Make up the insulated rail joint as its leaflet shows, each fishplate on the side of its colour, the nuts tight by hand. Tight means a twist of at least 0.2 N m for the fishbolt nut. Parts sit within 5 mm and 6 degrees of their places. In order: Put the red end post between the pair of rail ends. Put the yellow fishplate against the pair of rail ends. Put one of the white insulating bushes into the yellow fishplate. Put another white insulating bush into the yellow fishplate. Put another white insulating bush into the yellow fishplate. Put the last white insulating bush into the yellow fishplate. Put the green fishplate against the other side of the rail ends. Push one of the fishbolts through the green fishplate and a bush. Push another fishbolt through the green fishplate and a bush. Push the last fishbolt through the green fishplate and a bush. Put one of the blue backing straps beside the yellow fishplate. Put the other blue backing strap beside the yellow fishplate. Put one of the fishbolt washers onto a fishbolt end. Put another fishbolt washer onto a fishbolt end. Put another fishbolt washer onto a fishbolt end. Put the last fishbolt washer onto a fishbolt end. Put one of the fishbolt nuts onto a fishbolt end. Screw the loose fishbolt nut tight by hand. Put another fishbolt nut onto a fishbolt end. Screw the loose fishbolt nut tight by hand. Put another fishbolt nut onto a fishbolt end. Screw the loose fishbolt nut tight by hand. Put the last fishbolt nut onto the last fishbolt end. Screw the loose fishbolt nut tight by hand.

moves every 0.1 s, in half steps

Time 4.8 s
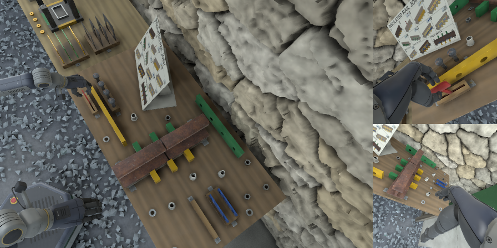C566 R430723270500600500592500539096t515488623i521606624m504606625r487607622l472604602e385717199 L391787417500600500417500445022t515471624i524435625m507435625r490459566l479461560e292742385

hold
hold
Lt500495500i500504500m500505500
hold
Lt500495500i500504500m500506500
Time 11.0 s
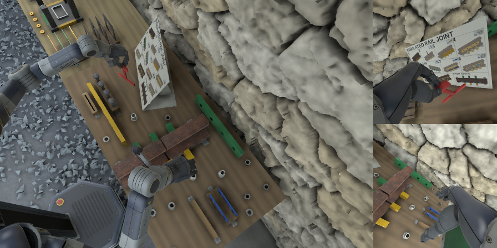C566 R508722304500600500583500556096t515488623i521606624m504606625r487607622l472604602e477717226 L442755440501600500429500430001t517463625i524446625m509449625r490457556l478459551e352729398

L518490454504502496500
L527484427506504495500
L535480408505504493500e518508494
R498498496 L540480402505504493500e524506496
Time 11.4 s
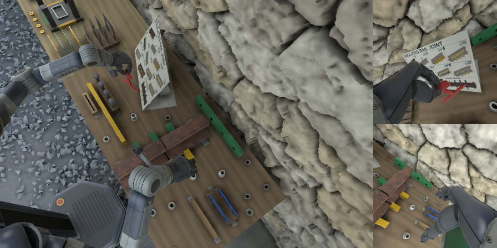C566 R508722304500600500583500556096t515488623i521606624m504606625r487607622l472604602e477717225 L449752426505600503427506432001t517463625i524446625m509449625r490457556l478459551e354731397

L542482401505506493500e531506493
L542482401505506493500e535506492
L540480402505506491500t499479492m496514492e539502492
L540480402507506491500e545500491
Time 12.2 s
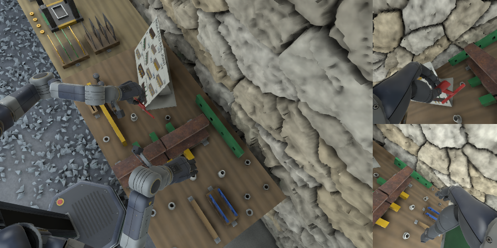C566 R508722304500600500583500556096t515488623i521606624m504606625r487607622l472604602e477717225 L467745386516598511423520439001t516463625i524446625m508449625r490457556l478459551e373731392

L540486402505504491500e568490473
L540492402507506493500e565492469
L541500404507506493500e565492463
L541506404505506491500e562496458
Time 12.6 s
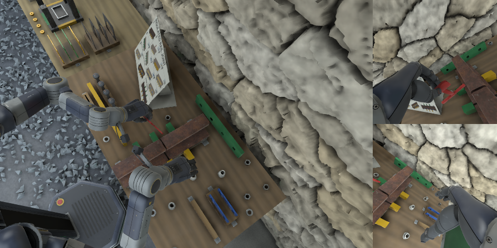C566 R508722304500600500583500556096t515488623i521606624m504606625r487607622l472604602e477717225 L478743362523596516422528444001t516463625i524446625m508449625r490457556l478459551e388729385

L537508406505506491500e558498454
L529508425505504493500e546498459
L521506448504502496500e533498469
L509504473502502496500e517498484
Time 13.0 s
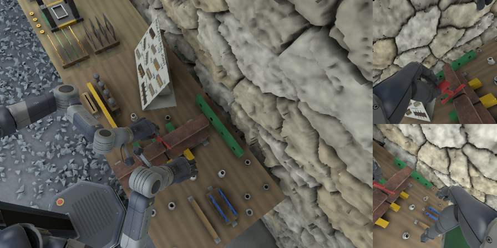C566 R508723303500600500583500556096t515488623i521606624m504606625r487607622l472604602e477717225 L485745345528594519422534447001t516463625i524446625m508449625r490457556l478459551e398729376

Le504500496
L496498500
hold
hold
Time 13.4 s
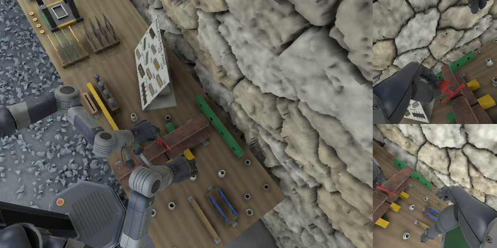C566 R508722304500600500583500556096t515488623i521606624m504606625r487607622l472604602e477717225 L486745344529594519422534447001t516463625i524446625m508449625r490457556l478459551e398729376

Lt498479492m497512492
L496498502
hold
hold
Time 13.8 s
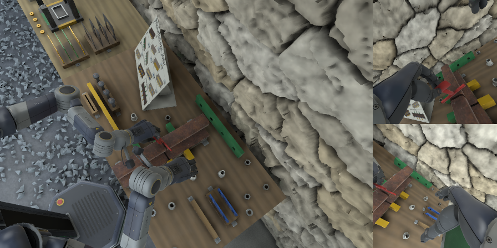C566 R508723303500600500583500556096t515488623i521606624m504606625r487607622l472604602e477717225 L486745344529594519422534448001t516463625i524446625m509449624r490457556l478459551e398729376

hold
L494502503502508502500
L494504503504514504500
L492508503504518504500
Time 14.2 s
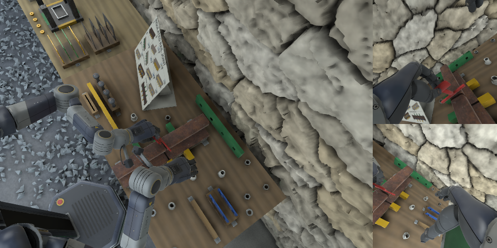C566 R508723303500600500583500556096t515488623i521606624m504606625r487607622l472604602e477717225 L485745344529594519419534452001t516463625i524446625m509449624r490457556l478459551e397729377

L492512503504518504500
L492512501
L494510499
L494506497500500500500
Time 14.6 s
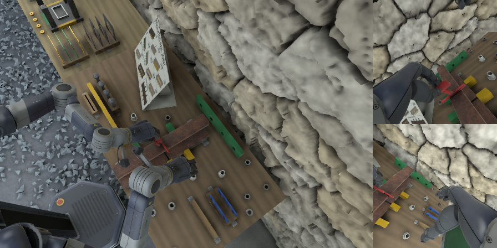C566 R508722304500600500583500556096t515488623i521606624m504606625r487607622l472604602e477717225 L484748344528594518415534460001t516463625i524446625m508449624r490457556l478459551e394730379

L494504499498500502500
L507500507493500511500
L520496518488500519500
L530494523482500526500
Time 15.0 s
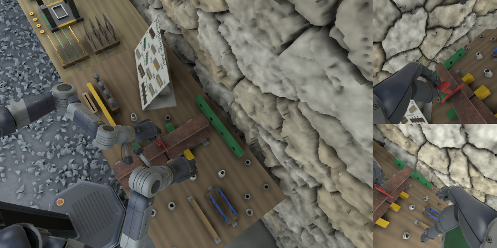C566 R508722304500600500583500556096t515488623i521606624m504606625r487607622l472604602e477717225 L486749346521597514412525458001t516463625i524446625m508449624r490457556l478459551e396729379

L535494525481500528500e531462491
L530500521482500524500e529466489
L524506516486500519500
L513508511491500511500
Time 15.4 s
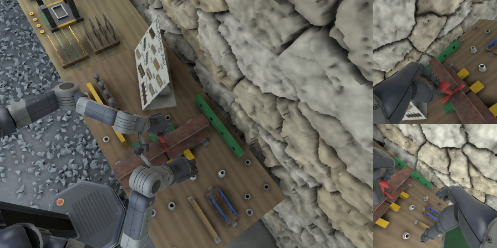C566 R508723304500600500583500556096t515488623i521606624m504606625r487607622l472604602e477717225 L493750350501600501410502457001t516463625i524446625m508449624r490457556l478459551e402722376

L503506506
L496502502500500500500
L496500500
hold
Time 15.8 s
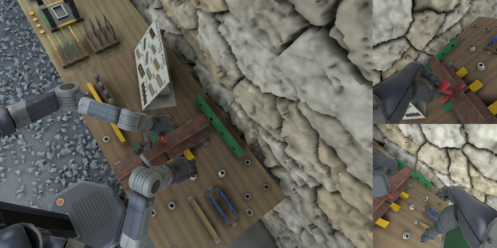C566 R508722304500600500583500556096t515488623i521606624m504606625r487607622l472604602e477717225 L493751350499600499410499457001t516463625i524446625m508449624r490457556l478459551e403722375

hold
L498510500
L498524498502500500500
L498538496502500502500
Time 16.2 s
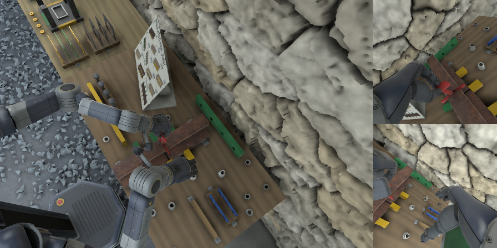C566 R508722304500600500583500556096t515488623i521606624m504606625r487607622l472604602e477717225 L493753350499600500410499457001t516463625i524446625m508449624r490457556l478459551e402723375

L498546496502500502500
L500550498504500502500
L500552498504500502500
L500550496504500502500e499514490
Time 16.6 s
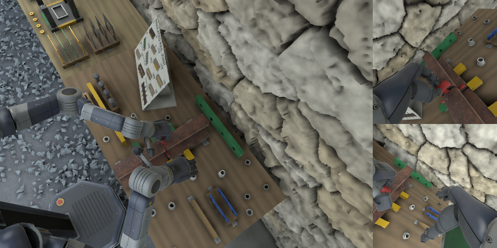C566 R508722304500600500583500556096t515488623i521606624m504606625r487607622l472604602e477717225 L494764349497600502410499457001t516463625i524446625m508449624r490457556l478459551e402728373

L500548496504500502500e501510492
L498540496
L498530498
L498518498
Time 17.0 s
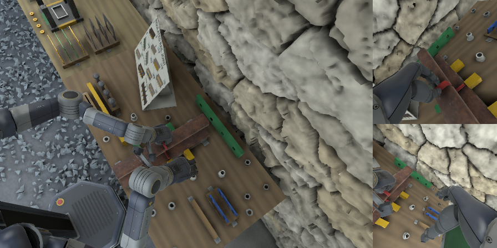C566 R508723304500600500583500556096t515488623i521606624m504606625r487607622l472604602e477717225 L494774349496600504410499457001t516463625i524446625m508449624r490457556l478459551e401731371

L500510496
L500504496
L500502496498500498500
L496502502496500496500
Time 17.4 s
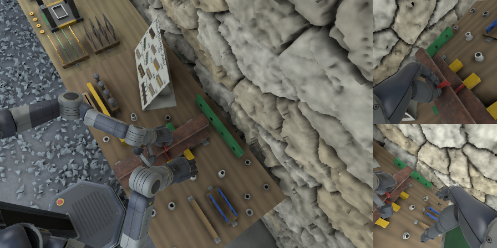C566 R508722303500600500583500556096t515488623i521606624m504606625r487607622l472604602e477717225 L495776348497600504410499457001t516463625i524446625m508449624r490457556l478459551e402731370

L491500509493500495500
L491500511491500495500
L493502507494500497500
L494500505
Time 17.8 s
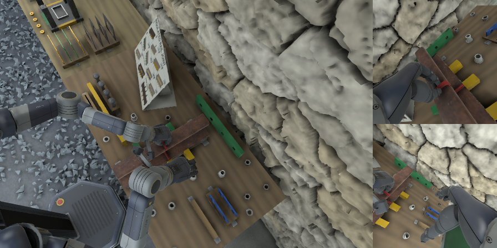C566 R508722304500600500583500556096t515488623i521606624m504606625r487607622l472604602e477717225 L494776349500600499410499457001t516463625i524446625m508449624r490457556l478459551e398733373

hold
hold
Lt498484494i499505498m497510495
Lt499495498i500502499m499503498
Lt500501500i500499500m500499500
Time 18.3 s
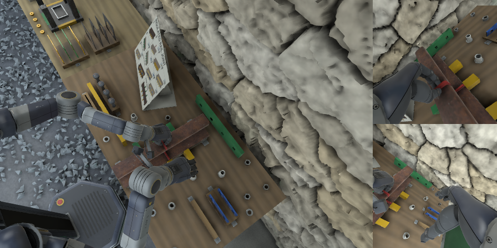C566 R508723304500600500583500556096t515488623i521606624m504606625r487607622l472604602e477717226 L494776349500600498410499457002t516464625i524445625m508448625r490457556l478459551e398733373

Lt500502500i500498500m501498500
Lt500503500i500497500m501497500
Lt500505500i500496500m501496499
Lt499506500i500495500m500491500r500500503l500501502
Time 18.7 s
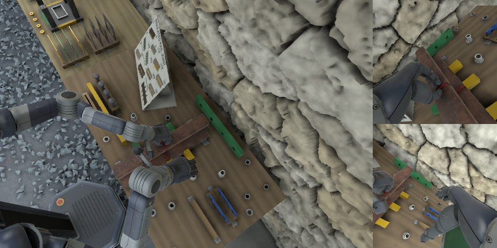C566 R508722304500600500583500556096t515488623i521606624m504606625r487607622l472604602e477717226 L494776349500600498410499457008t516466624i524442625m509444625r490457556l478459551e398733373

Lt499506500m499493500r500501504l501502505
L496500500t499505500i499497500m498496501r500502507l500501504
Lt499503500m498500501r500501504
Lt499502500i500498500r500500503l500500502
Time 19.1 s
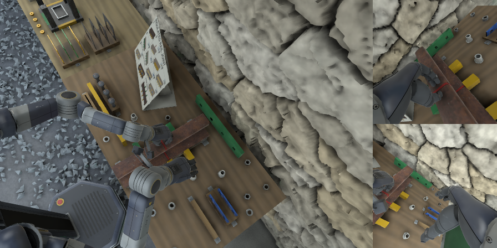C566 R508722303500600500583500556096t515488623i521606624m504606625r487607622l472604602e477717225 L494776349500600498410500457019t515471624i523438625m507438625r490459562l478460556e398734373

Lt500496500i500501500m499501500r500501504l501501504
Lt501487497i500505499m499504498r500500501l501501502
Lt502480494i499509497m499507496r500500498l501499498
L498500500t502482494i499509497m499508497l501499497
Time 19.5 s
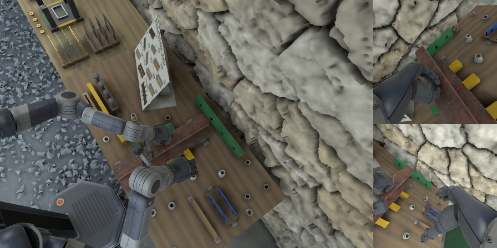C566 R508723304500600500583500556096t515488623i521606624m504606625r487607622l472604602e477717226 L494776349500600499410499457000t516457620i523444623m506444622r490459563l479460557e398734373

L498496500t499509502i500495501m500495502r500500502l500500502
L496478500r500501503l500501503
L493462509496498496500t499513504
L478478538483494490500r500500501l500500501
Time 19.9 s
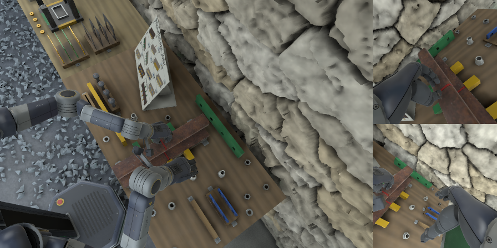C566 R508723303500600500583500556096t515488623i521606624m504606625r487607622l472604602e477717225 L493771351502600496410500456016t515468624i523438625m506438625r490460565l479461559e398733374

L463506568470488483500r500500501e422540540
L458530581464486479500e405554532
L460546578466486479500e407560513
L468566559472490483500e425556495
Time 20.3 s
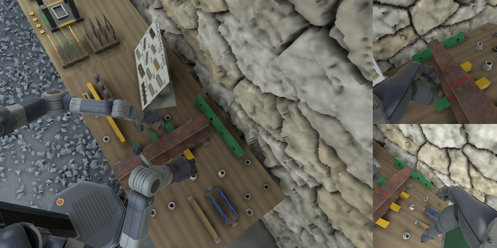C566 R508722304500600500583500556096t515488623i521606624m504606625r487607622l472604602e477717225 L485779367518594472415500447017t515469624i523438625m506438625r490460566l478461559e379744380

L478580540481492488500e446546483
L486590521489494493500e470536479
L493592509
L496574504498500498500
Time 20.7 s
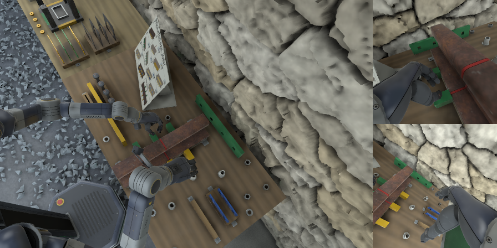C566 R508722304500600500583500556096t515488623i521606624m504606625r487607622l472604602e477717225 L484799371523591465417500445017t515469624i523438625m506438625r490460566l478461559e370753376

L496552502
L496526502
hold
hold
Lt499500500
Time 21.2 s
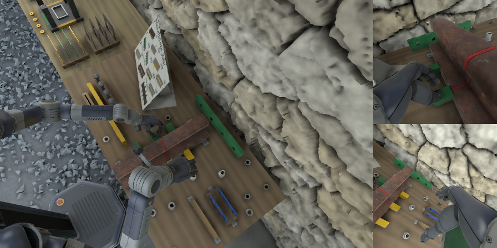C566 R508722304500600500583500556096t515488623i521606624m504606625r487607622l472604602e477717225 L483804371523591465417500445017t516469624i523438625m506438625r490460566l478461559e370754374

L498500498
L501498494
L505498487
L507500485
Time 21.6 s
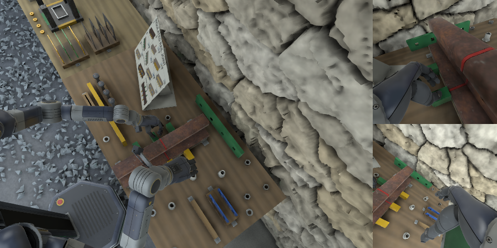C566 R508722304500600500583500556096t515488623i521606624m504606625r487607622l472604602e477717226 L484804370523591465417500445016t515469624i523438625m506438625r490460566l478461559e371754374

L509500485
L507500485
L505500485
L505500489500498500500
